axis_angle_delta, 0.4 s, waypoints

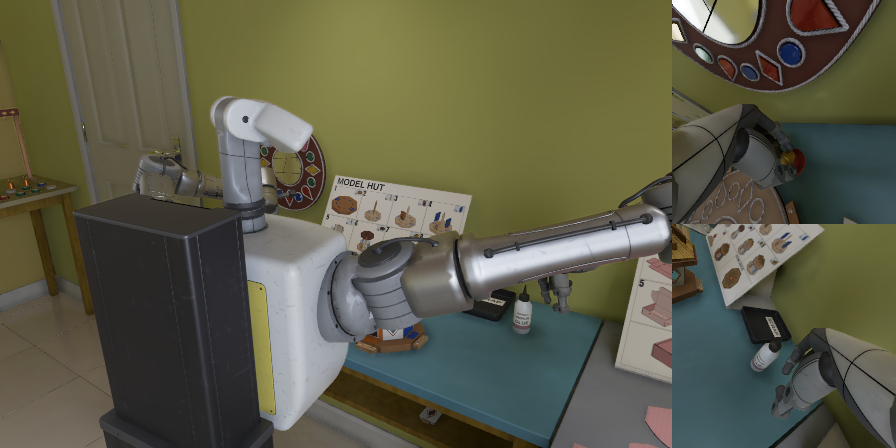R 576 -401 97, 0 0 -100, 82 58 0, 8, tips 17 33 122, 18 68 124, 7 47 80, -11 44 71. L 757 504 66, 1 1 -100, -80 -60 -2, 18, tips 16 -32 134, 27 -67 136, 6 -66 135, -11 -46 60. Base. Camera -507 -497 650, 81 48 -33, 50 -86 -3

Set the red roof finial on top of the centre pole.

right position: 0.0 0.0 0.0; rotation: 0.19 -0.98 -0.07 0.1; gripper: 0.8; thumb: 0.0 0.0 0.0; middle: 0.0 0.0 0.0; ring: 0.0 0.0 0.0
left position: -5.1 -9.3 2.5; rotation: -0.08 0.47 -0.88 1.0; gripper: 0.3; thumb: 0.1 -1.5 -0.4; index: -0.2 0.9 -0.3; middle: 0.0 0.6 -0.3; ring: 0.0 -0.1 0.0
base: 0.0 0.0 0.0
